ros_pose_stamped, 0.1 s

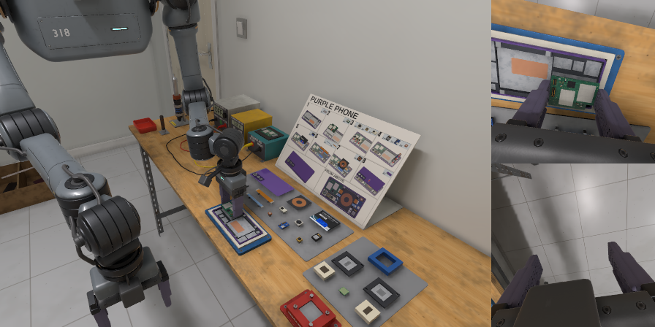R 599 -103 100, 0 0 -100, 0 -100 0, 94. L 363 225 38, 0 0 -100, -100 -2 0, 61. Base. Camera 973 -103 603, -73 45 -52, 53 85 -1
right_pose: {position: {x: 0.5988, y: -0.1031, z: 0.0996}, orientation: {x: 1.000, y: 0.000, z: 0.000, w: 0.000}}
right_gripper: {position: 0.0940}
left_pose: {position: {x: 0.3627, y: 0.2247, z: 0.0383}, orientation: {x: -0.712, y: 0.702, z: 0.001, w: 0.001}}
left_gripper: {position: 0.0614}
base: {forward: 0.0000, left: 0.0000, turn_left: 0.000}

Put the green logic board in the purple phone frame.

right_pose: {position: {x: 0.5984, y: -0.1026, z: 0.0993}, orientation: {x: 1.000, y: 0.000, z: 0.000, w: 0.000}}
left_pose: {position: {x: 0.3636, y: 0.2236, z: 0.0340}, orientation: {x: -0.712, y: 0.702, z: 0.000, w: 0.001}}
left_gripper: {position: 0.0580}
base: {forward: -0.0001, left: 0.0001, turn_left: 0.000}
